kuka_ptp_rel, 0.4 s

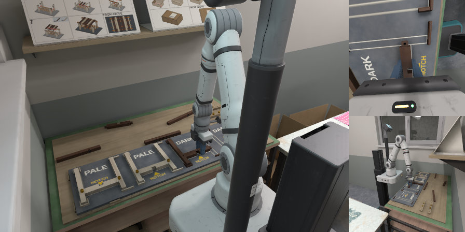R joints 16 27 139 -3 14 -100, 390 -101 35, 0 -1 -100, -100 7 0, 25. Torso joints 498. Base. Camera -311 446 751, 74 -43 -51, -51 -86 -1

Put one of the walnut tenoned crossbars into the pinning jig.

PTP_REL {A1 2.00, A2 0.11, A3 -0.52, A4 0.73, A5 0.63, A6 -2.79}
GRIP(35.0)
